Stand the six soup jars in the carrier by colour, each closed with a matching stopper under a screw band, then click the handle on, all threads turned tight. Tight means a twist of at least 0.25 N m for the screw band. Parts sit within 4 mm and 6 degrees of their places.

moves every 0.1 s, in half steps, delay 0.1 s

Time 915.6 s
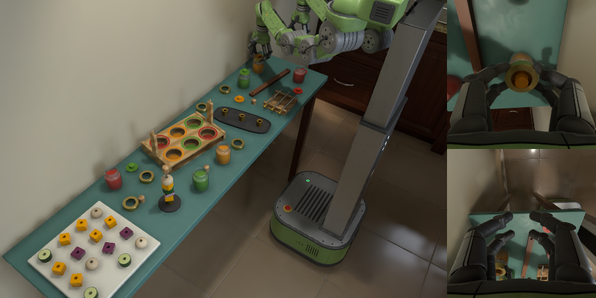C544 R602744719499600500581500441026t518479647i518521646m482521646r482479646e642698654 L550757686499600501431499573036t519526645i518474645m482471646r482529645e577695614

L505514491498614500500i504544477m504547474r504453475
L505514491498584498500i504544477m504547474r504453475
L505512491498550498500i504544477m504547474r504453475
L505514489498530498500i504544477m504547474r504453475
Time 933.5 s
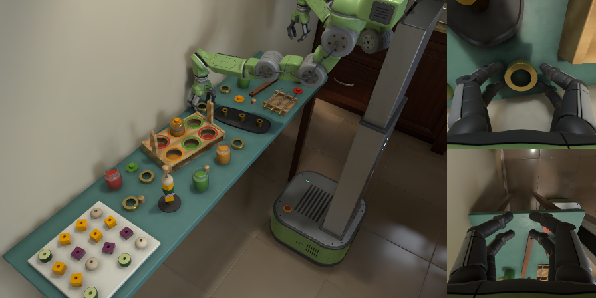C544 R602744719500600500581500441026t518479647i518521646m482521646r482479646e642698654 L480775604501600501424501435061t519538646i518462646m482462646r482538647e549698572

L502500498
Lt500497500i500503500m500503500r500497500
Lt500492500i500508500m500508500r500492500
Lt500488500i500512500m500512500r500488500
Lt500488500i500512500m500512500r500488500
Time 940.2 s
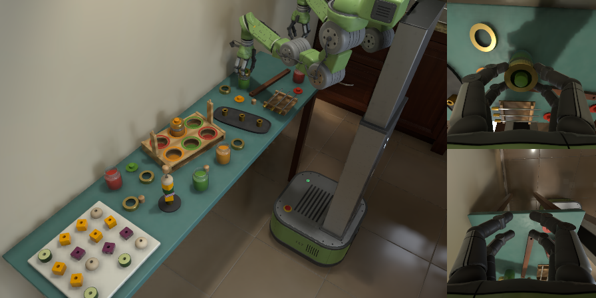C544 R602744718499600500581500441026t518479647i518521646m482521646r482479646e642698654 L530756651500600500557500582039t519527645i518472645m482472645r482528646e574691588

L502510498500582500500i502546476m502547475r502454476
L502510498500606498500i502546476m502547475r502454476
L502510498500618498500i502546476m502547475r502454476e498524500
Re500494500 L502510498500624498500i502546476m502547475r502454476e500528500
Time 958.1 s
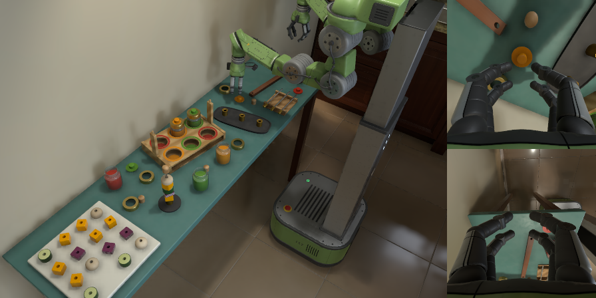C544 R602744719500600500581500441026t518479647i518521646m482521646r482479646e642697654 L520762623500600500490500400030t519523646i518477646m482477646r482524646e577699571

Lt500491497i500513496m500512496r500487496
L502502498t500506502i500491503m500492503r500508503
L502524498i500493502
L502546496t500506502i500491503
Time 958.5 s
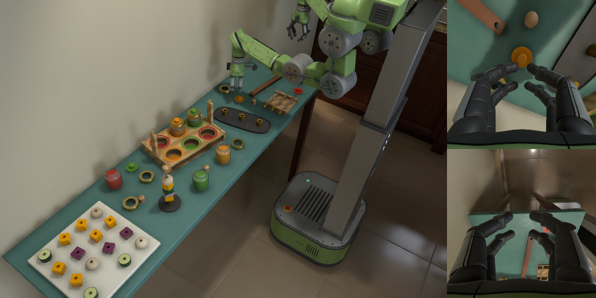C544 R602744719499600500581500441026t518479647i518521646m482521646r482479646e642697654 L520762623500600500490500400016t519517645i518485644m482485644r482515645e577700571

L500546496
L500534498500500502500
L500522500
L502516498
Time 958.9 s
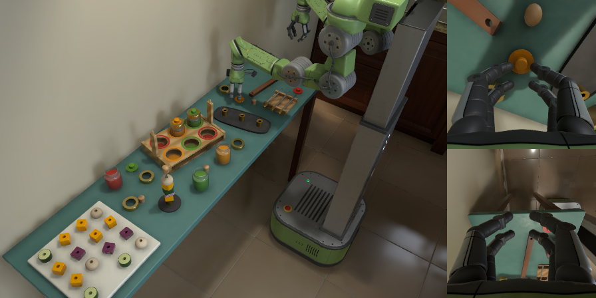C544 R602744719500600500581500441026t518479647i518521646m482521646r482479646e642697654 L520771623500600500490500400027t519521646i518479647m482479646r482521646e577703571

hold
L502502498
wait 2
Lt500498500i500503500m500502500r500498500
Lt500493500i500505500m500507500r500492500
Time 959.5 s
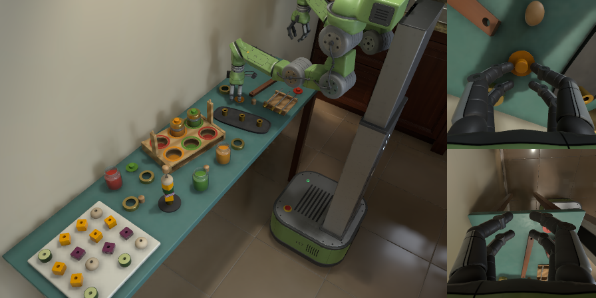C544 R602744719500600500581500441026t518479647i518521646m482521646r482479646e642697654 L520773623499600500490500400027t519521646i518479647m482479646r482521646e577704571

Lt500490500m500509500r500490500
Lt500496500i500505500m500504500r500495500
Lt500502500i500501500m500504500r500496500
Lt500494498i500512496m500508497r500492497
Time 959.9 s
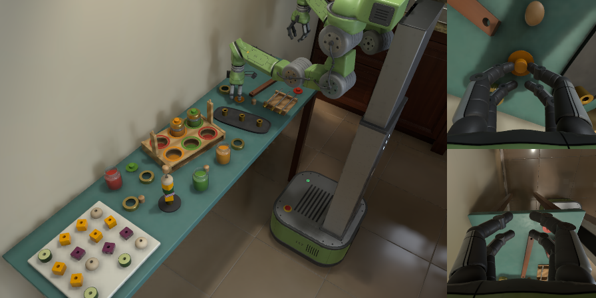C544 R602744719499600500581500441026t518479647i518521646m482521646r482479646e642697654 L520773623499600500490500400019t519516647i518481647m482486646r482514646e577704571

Lt500480491i500528486m500525487r500475487
Lt500468482i500541474m500537474r500463474
Lt500468481i500542472m500533476r500467476
Lt500470483i500541475m500530480r500470479
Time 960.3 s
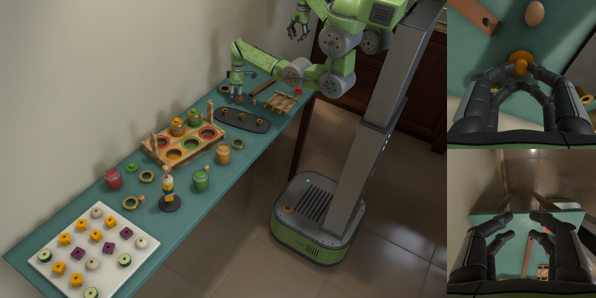C544 R602744719500600500581500441026t518479647i518521646m482521646r482479646e642697654 L520773623499600500490500400015t519514646i518484646m482495642r482505642e577704571

Lt500471484m500529481r500471480
hold
L500494498t500472484i500540475r500471481
L500476496
L495454491t500472485i500540476m500528482
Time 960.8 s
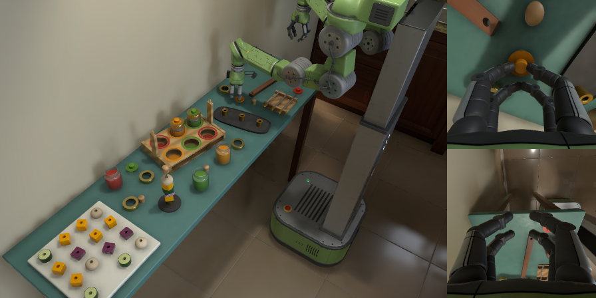C544 R602744719500600500581500441026t518479647i518521646m482521646r482479646e642697654 L520772623499600500490500400014t519514646i518484646m482495642r482505642e577704571

L483434474500498500500
L467428456
L450444437500498500500t500473485i500539477r500472482
L441470426500498500500
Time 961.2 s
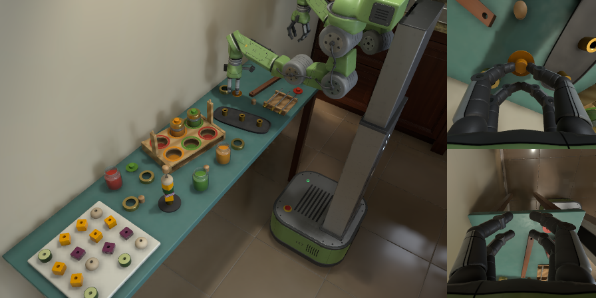C544 R602744719499600500581500441026t518479647i518521646m482521646r482479646e642697654 L515759617499600500491500400014t519514646i518484646m482495642r482504642e576699569

L445494430500496500500
L457508445m500527483r500473482
L476510469498498500500
hold
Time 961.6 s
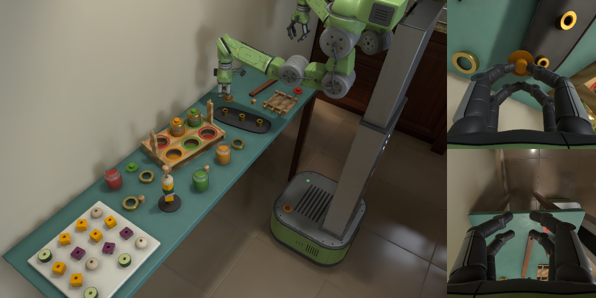C544 R602744718500600500581500441026t518479647i518521646m482521646r482479646e642697654 L504759604500600501493501400014t519514646i518484646m482495642r482505643e572698565

hold
hold
hold
hold
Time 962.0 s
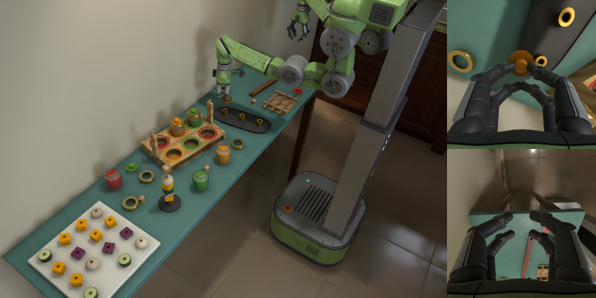C544 R602744719499600500581500441026t518479647i518521646m482521646r482479646e642697654 L504759604499600500494500400014t519514646i518484646m482495642r482505643e571699565

Lt499474486i500538478
hold
hold
B496500500
B486500500
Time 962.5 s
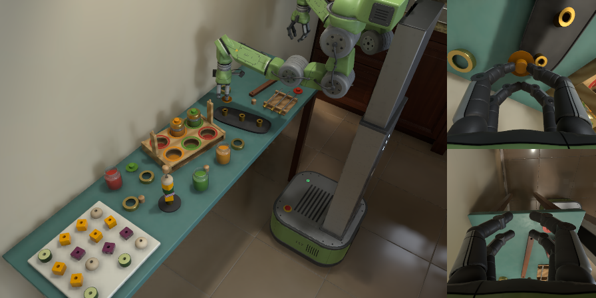C544 R602744719500600500581500441026t518479647i518521646m482521646r482479646e642697654 L504759604499600500494500400014t518514646i518484646m482495642r482505643e571699565

L504498498 B471500500
B456499500
B444499500
B438499500
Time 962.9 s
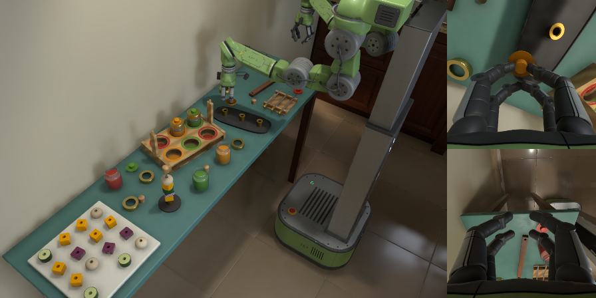C544 R609745714500600500581500441026t518479647i518521646m482521646r482479646e651697648 L511760599500600499494499400014t518514646i518484646m482495642r482505643e580699559

B438499500
B443499499
B452499499
B465500500
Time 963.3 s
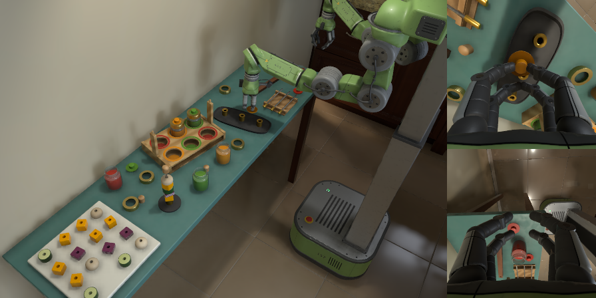C544 R633744698499600500581501441026t518479647i518521646m482521646r482479646e672697634 L534758583499600500494500400014t518514646i518484646m482495642r482505643e600699546

B481500500
hold
hold
hold
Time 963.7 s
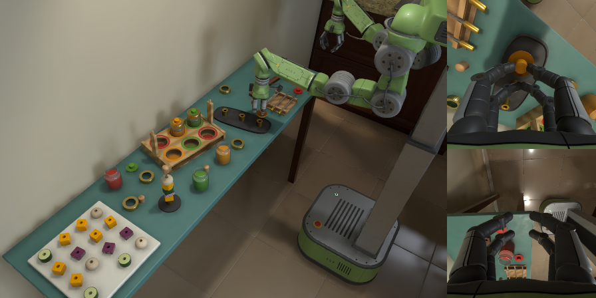C544 R641744693499600500581501441026t518479647i518521646m482521646r482479646e680697629 L542758578499600500493500400014t518514646i518484646m482495642r482505643e608699540

hold
hold
hold
hold
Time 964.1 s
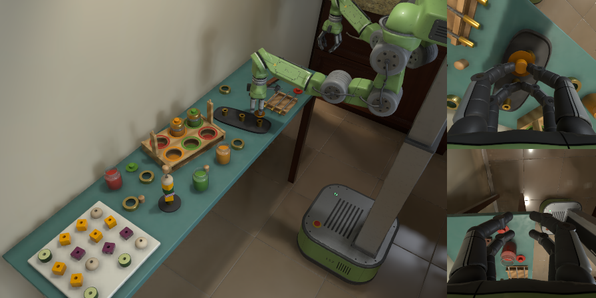C544 R639745694500600500581500441026t518479647i518521646m482521646r482479646e680697629 L540759580500600500493500400014t518514646i518484646m482495642r482505643e608699540

hold
hold
hold
L486490482
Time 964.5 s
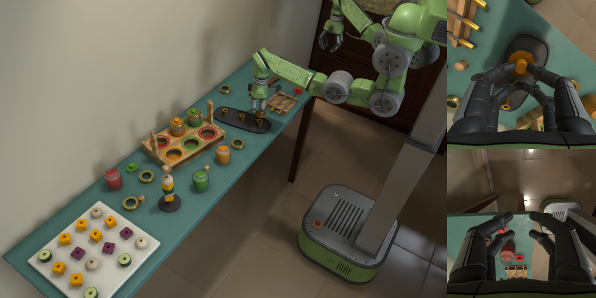C544 R640744693499600500581500441026t518479647i518521646m482521646r482479646e680697629 L541759579499600500493500400014t518514646i518484646m482495642r482505643e608699540

L471478459500498500500
L452470435
L436468419500496498500
L429470412t501474486i499538478
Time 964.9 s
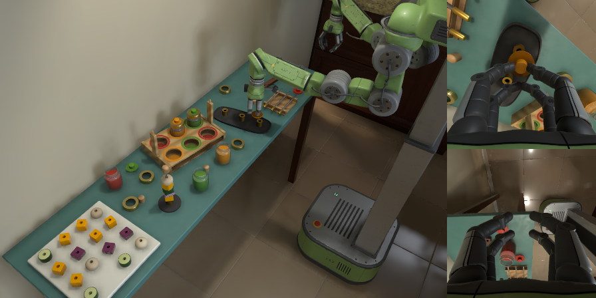C544 R640744693499600500581500441026t518479647i518521646m482521646r482479646e680697629 L535756572500600500494500400014t518514646i518484646m482495642r482505643e605697539

L427472410500496500500i499538478
L427474410500496502500i499538478
L427472412500496502500i499538478
L429472412498496502500i499538478
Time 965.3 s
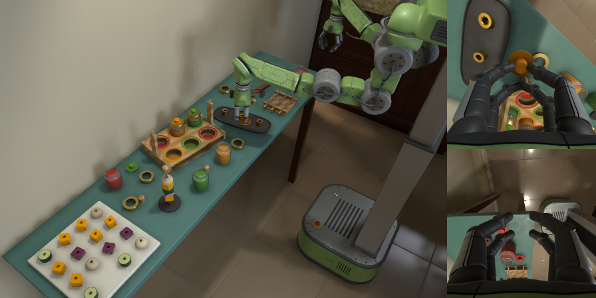C544 R639744693500600500581500441026t518479647i518521646m482521646r482479646e680697629 L520750554501600500497501400014t519514646i518484646m482495642r482505643e595693534

L431474412498496502500i499538478
L429474410498496502500i499538478
L431476413500496502500i499538478
Re498498502 L439480425500496502500i499538478e440476471
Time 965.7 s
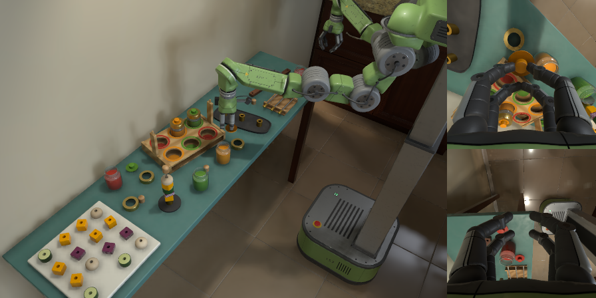C544 R640744693499600500581500441026t518479647i518521646m482521646r482479646e680697629 L506745536501600500500500400014t519514646i518484646m482495642r482505643e582687528

L450486437i499538478
L469490459498498502500i499538478
L483492478
L495498493
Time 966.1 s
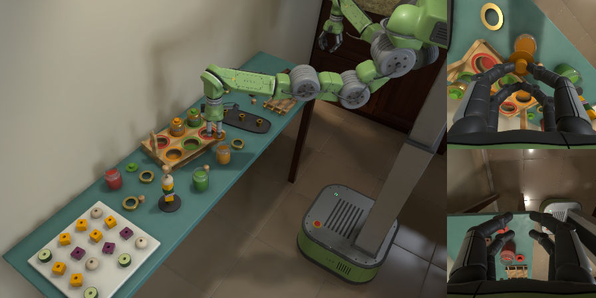C544 R639744693500600500581500441026t518479647i518521646m482521646r482479646e680697629 L494742523501600501502501400014t519514646i518484646m482495642r482505643e572682522

L500498496
L502498500
hold
hold
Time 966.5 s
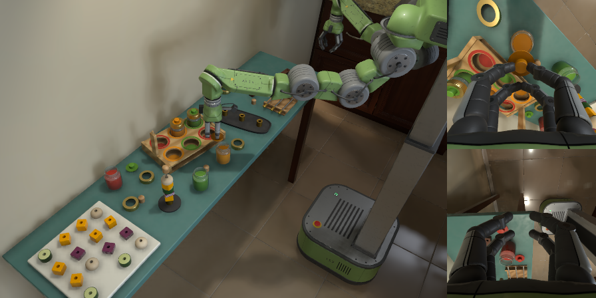C544 R639744693500600500581500441026t518479647i518521646m482521646r482479646e680697629 L493742521500600500502500400014t519514646i518484646m482495642r482505643e571682522

hold
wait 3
L522508499
L538520499
L542526499
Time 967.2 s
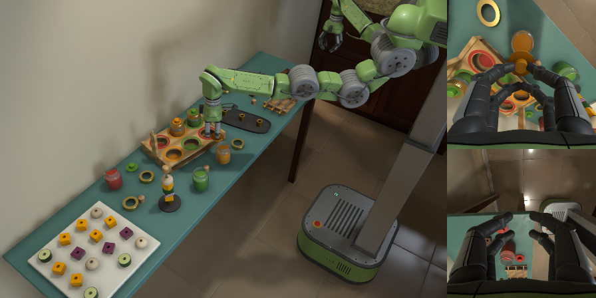C544 R639744693500600500581500441026t518479647i518521646m482521646r482479646e680697629 L494743521500600500502500400014t519514646i518484646m482495642r482505643e572683522

L530524500
L518528500500500498500
L508530499
L502526500
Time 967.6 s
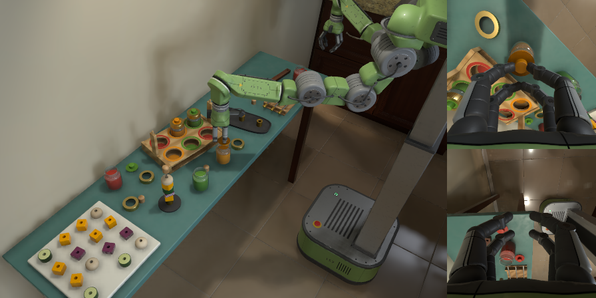C544 R640744693500600500581500441026t518479647i518521646m482521646r482479646e680697629 L501748521500600500502500400014t519514646i518484646m482495642r482505643e578689522

L502520500
L504524500
L510536501
L512552501
